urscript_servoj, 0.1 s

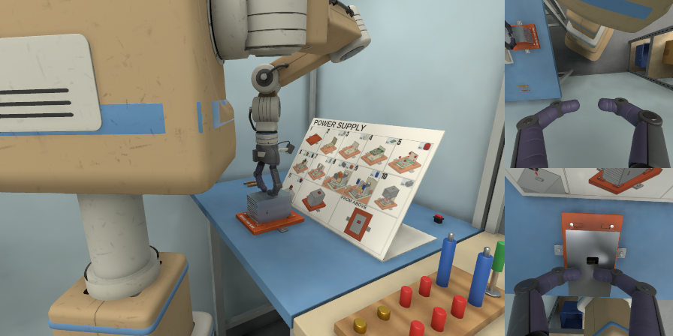R joints 98 36 -121 123 -64 -10 -39, 299 -254 76, 1 0 -100, -84 -54 -1, 15, tips 0 -18 127, 0 13 127. L joints 148 17 -94 110 -83 56 124, 264 138 427, 0 0 -100, -51 86 0, 25, tips 0 21 130, 0 -20 130. Torso joints 591. Base. Camera -399 -295 350, 96 11 -27, 11 -99 -3
servoj([1.7035, 0.6257, -2.1105, 2.1507, -1.1177, -0.1677, -0.6824]) # right
rq_move(226) # right
set_thumb([0.000, -0.018, 0.127]) # right
set_index([0.000, 0.013, 0.127]) # right
servoj([2.5759, 0.3040, -1.6471, 1.9128, -1.4477, 0.9713, 2.1661]) # left
rq_move(205) # left
set_thumb([0.000, 0.021, 0.130]) # left
set_index([0.000, -0.020, 0.130]) # left
set_torso([0.591])
set_base([0.000, 0.000, 0.0000])

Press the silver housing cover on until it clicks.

servoj([1.7629, 0.6284, -2.1110, 2.1860, -1.1296, -0.1228, -0.6529]) # right
rq_move(191) # right
set_thumb([0.000, -0.025, 0.130]) # right
set_index([0.000, 0.024, 0.130]) # right
servoj([2.5769, 0.3034, -1.6475, 1.9117, -1.4483, 0.9724, 2.1651]) # left
rq_move(206) # left
set_thumb([0.000, 0.022, 0.130]) # left
set_index([0.000, -0.021, 0.131]) # left
set_base([0.000, 0.000, 0.0003])
